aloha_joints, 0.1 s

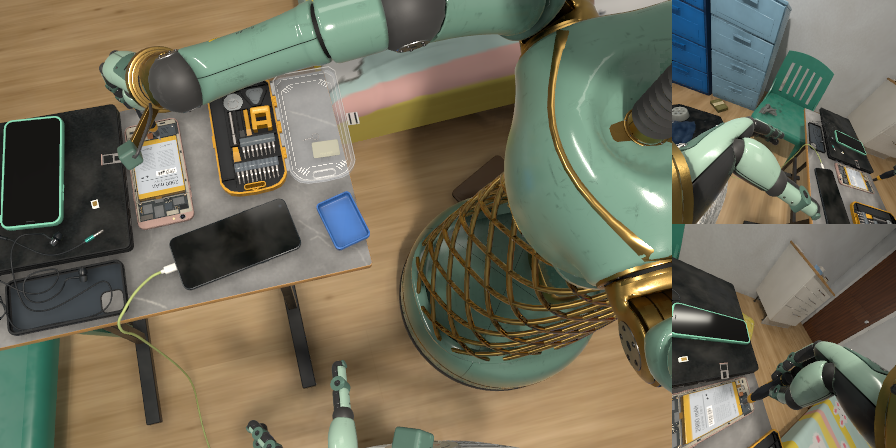R joints 129 -15 -13 60 -22 -51 75, 541 -216 140, 5 -6 -100, 55 -83 8, 4, tips 13 32 104, 21 49 105, 5 47 105. L joints 170 22 -14 120 -109 30 150, 425 166 212, 19 -87 -45, -88 -35 32, 81, tips 13 10 103, 18 -89 104, 3 -89 105. Torso joints 419. Camera 398 200 853, -7 -29 -95, -97 22 0
[2.972, 0.380, -0.249, 2.092, -1.908, 0.526, 2.616, 1.00, 0.013, 0.010, 0.103, 0.018, -0.089, 0.104, 0.003, -0.089, 0.105, 2.250, -0.269, -0.221, 1.050, -0.381, -0.896, 1.317, 0.04, 0.013, 0.032, 0.104, 0.021, 0.049, 0.105, 0.005, 0.047, 0.105, 0.419]

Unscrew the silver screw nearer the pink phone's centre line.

[2.974, 0.377, -0.251, 2.090, -1.911, 0.529, 2.621, 1.00, 0.013, 0.010, 0.103, 0.018, -0.089, 0.104, 0.003, -0.089, 0.105, 2.204, -0.281, -0.285, 0.984, -0.358, -0.966, 1.422, 0.00, 0.015, 0.048, 0.097, 0.018, 0.040, 0.101, 0.004, 0.039, 0.101, 0.418]
